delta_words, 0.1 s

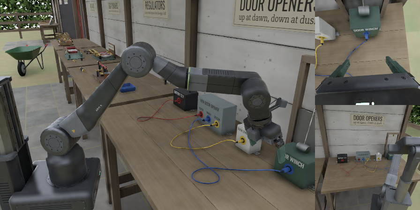R 354 460 736, 34 93 16, 43 0 -90, 110. Base. Camera 630, -1 37 93, 100 2 0

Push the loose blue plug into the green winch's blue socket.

done
